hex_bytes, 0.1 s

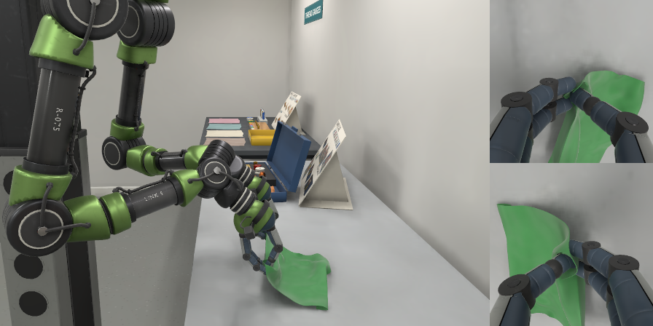R 50 457 890, 24 97 0, -97 24 7, 0, tips 0 -4 145, 12 2 146, -12 3 148. L 53 457 1083, 24 97 0, 97 -24 5, 0, tips 0 7 145, 12 -4 147, -12 -5 147. Base. Camera 1351, 0 24 97, 100 -1 0

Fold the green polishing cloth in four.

802811802800800800FF68008008008008008008008008007FF7EE8077F87FC80DFFF800800800800800800800800800800800800
